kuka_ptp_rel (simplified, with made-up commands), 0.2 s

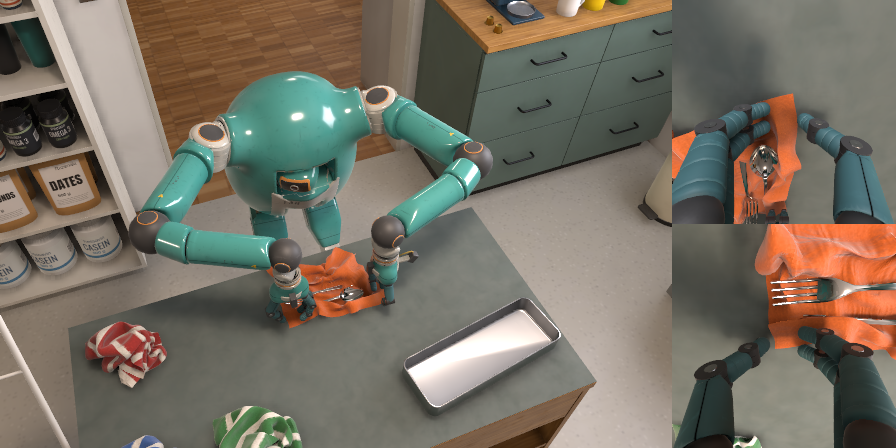R joints 111 62 -74 102 97 -89 -26, 511 -146 887, -1 0 -100, -1 100 0, 30, tips 0 -24 146, 12 23 147, -12 23 147. L joints 116 52 -78 96 -82 87 68, 517 80 882, -1 0 -100, 100 -3 -1, 30, tips 0 24 146, 12 -23 146, -12 -23 146. Torso joints 383. Base. Camera 1274 -280 2101, -62 20 -76, 32 95 -1

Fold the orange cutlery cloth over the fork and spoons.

R: PTP_REL {A1 -0.43, A2 -0.14, A3 -0.17, A4 0.01, A5 -0.38, A6 0.37, A7 0.47}
L: PTP_REL {A1 -0.21, A2 -0.05, A3 -0.10, A4 0.06, A5 -0.21, A6 -0.21, A7 0.05}
L: GRIP(30.1)
